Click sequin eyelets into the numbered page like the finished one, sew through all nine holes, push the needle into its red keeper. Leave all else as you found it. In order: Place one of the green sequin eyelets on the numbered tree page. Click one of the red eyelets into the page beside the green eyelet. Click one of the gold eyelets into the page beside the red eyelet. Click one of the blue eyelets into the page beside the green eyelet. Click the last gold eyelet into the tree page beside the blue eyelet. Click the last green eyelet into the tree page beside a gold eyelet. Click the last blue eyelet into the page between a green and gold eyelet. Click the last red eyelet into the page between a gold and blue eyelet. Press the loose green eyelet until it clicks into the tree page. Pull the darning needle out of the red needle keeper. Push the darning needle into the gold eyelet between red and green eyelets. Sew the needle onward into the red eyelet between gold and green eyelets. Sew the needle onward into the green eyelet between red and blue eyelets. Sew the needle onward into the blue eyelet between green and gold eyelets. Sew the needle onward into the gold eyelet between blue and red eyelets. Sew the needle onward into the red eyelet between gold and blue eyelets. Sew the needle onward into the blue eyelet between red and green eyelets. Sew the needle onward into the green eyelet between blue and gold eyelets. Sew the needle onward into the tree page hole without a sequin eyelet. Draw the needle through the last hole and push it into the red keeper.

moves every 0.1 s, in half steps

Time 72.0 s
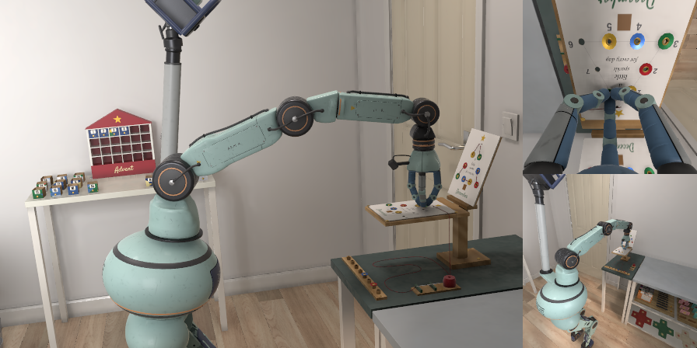C514 R603623663500600500534500594004t500491647i509504647m491505647e516557667

hold
hold
hold
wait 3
R500508500
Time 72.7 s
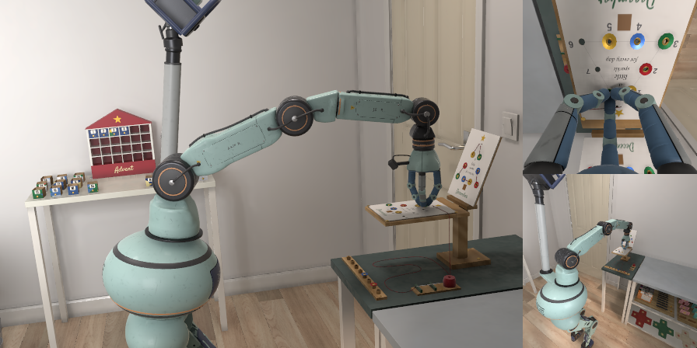C514 R603623663500600500534500594004t500491647i509504647m491505647e516557667

R500514500
R500514500
R500514500
R501518498
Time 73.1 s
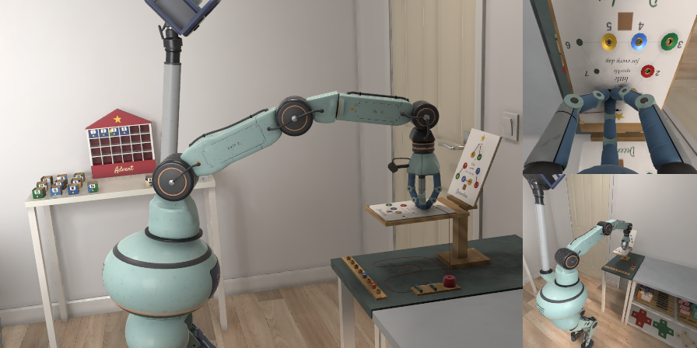C514 R603625663500600500534500594004t500491647i509504647m491505647e516557667

R501526498
R501532498
R503536500
R503538500
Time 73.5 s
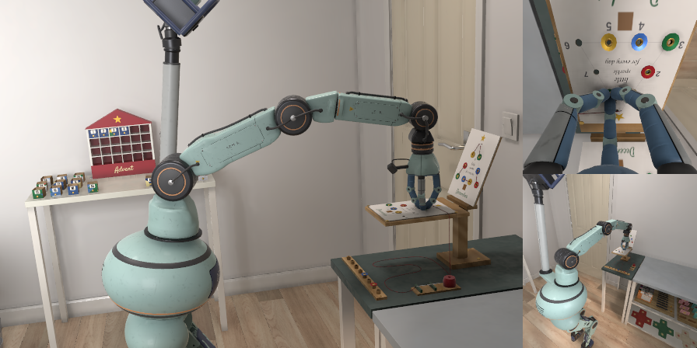C514 R603625663501600500534500594004t500491646i509504646m491505647e516557667

R503536500
R503526500
R503514500
R501506498
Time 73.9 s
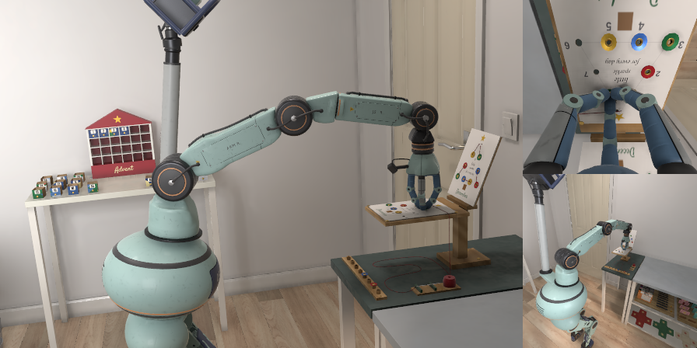C514 R603625663501600500534500594004t500491646i509504646m491505646e516557667

R501498498
hold
R501498498
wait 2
Rt500507496i489495494m510494494
Rt500500498i496499497m503498497
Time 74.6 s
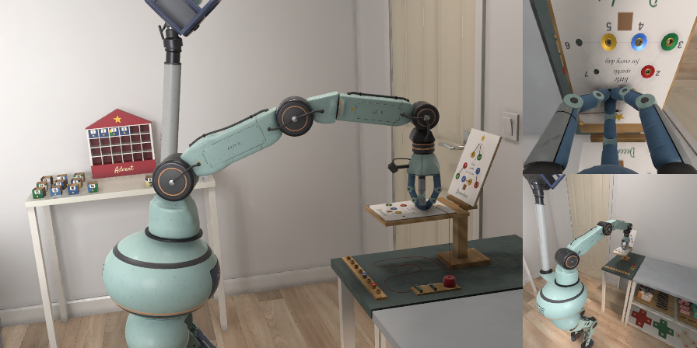C514 R603625663500600500534500594004t500491646i509504647m491505647e516557667

Rt500492500i505504499m495503499
Rt500490501i507505500m492504500
Rt500490501i508506500m491505501
Rt500495500i505503501m494503501
